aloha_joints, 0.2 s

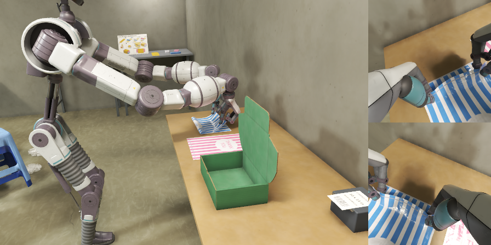R joints 70 12 -41 55 44 -86 30, 837 -55 45, -50 19 -84, 86 2 -51, 0, tips 20 49 154, 25 66 155, 9 54 85. L joints 71 20 -47 59 53 -83 31, 833 129 42, -49 -21 -85, -87 -1 50, 0, tips 21 -48 154, 25 -66 155, 9 -55 81. Torso joints 521. Base. Camera 432 -1623 666, 11 93 -36, 99 -14 -5
[1.240, 0.354, -0.828, 1.026, 0.918, -1.443, 0.545, 0.00, 0.021, -0.048, 0.154, 0.025, -0.066, 0.155, 0.009, -0.055, 0.081, 1.227, 0.202, -0.719, 0.964, 0.772, -1.492, 0.522, 0.00, 0.020, 0.049, 0.154, 0.025, 0.066, 0.155, 0.009, 0.054, 0.085, 0.521, 0.000, 0.000, 0.000]

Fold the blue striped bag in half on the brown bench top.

[1.271, 0.316, -0.830, 0.932, 0.918, -1.436, 0.517, 0.00, 0.022, -0.058, 0.151, 0.026, -0.057, 0.153, 0.009, -0.055, 0.081, 1.268, 0.167, -0.717, 0.850, 0.782, -1.471, 0.467, 0.00, 0.022, 0.055, 0.152, 0.026, 0.059, 0.153, 0.009, 0.055, 0.085, 0.521, 0.000, 0.000, 0.000]
